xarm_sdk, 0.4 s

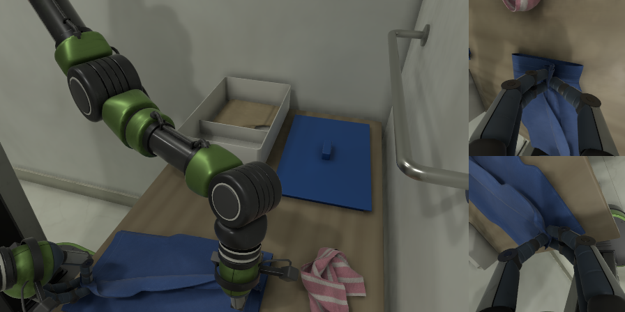R 408 -75 40, 12 49 -87, -38 -78 -49, 0, tips 0 -6 144, 12 7 146, -12 8 146. L 666 56 35, -6 42 -91, 12 -90 -42, 1, tips 0 13 145, 12 -6 148, -12 -5 147. Base. Camera 810 -286 574, -36 73 -58, 90 44 -1
right.set_servo_cartesian([408.2, -75.0, 40.4, -150.3, 5.2, -22.7])
right.set_gripper_position(0)
right.move_thumb(0.0, -5.5, 143.9)
right.move_index(11.5, 7.3, 146.2)
right.move_middle(-11.5, 7.9, 146.2)
left.set_servo_cartesian([665.8, 55.5, 35.1, -155.1, 0.4, 7.9])
left.set_gripper_position(6)
left.move_thumb(0.0, 12.6, 144.8)
left.move_index(11.5, -6.0, 147.9)
left.move_middle(-11.5, -4.8, 146.5)
base.move(0.0, 0.0, 0.0)

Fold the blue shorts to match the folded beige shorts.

right.set_servo_cartesian([407.2, -76.5, 40.9, -150.4, 5.2, -22.7])
right.set_gripper_position(303)
right.move_thumb(0.0, -32.7, 145.1)
right.move_index(11.5, 29.8, 146.6)
right.move_middle(-11.5, 31.1, 146.1)
left.set_servo_cartesian([666.6, 54.8, 37.6, -154.9, 0.0, 7.9])
left.set_gripper_position(303)
left.move_thumb(0.0, 33.0, 145.5)
left.move_index(11.5, -31.4, 145.8)
left.move_middle(-11.5, -30.6, 146.2)
base.move(0.0, -0.2, 0.0)
